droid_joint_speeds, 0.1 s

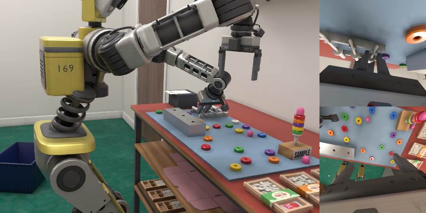R joints 125 44 -112 95 115 -91 27, 449 -215 251, 0 0 -100, 34 -94 0, 110. L joints 88 -8 -120 45 83 -98 -42, 543 108 37, 4 64 -77, -100 7 0, 22. Torso joints 364. Base. Camera -208 -993 386, 43 87 -25, 90 -43 4

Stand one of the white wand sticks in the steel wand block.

[0.00, 0.00, 0.00, 0.00, 0.00, 0.00, 0.00, 0.36, 0.00, 0.00, 0.00, 0.00, 0.00, 0.00, 0.00, 1.00, 0.000, 0.000, 0.000, 0.00]
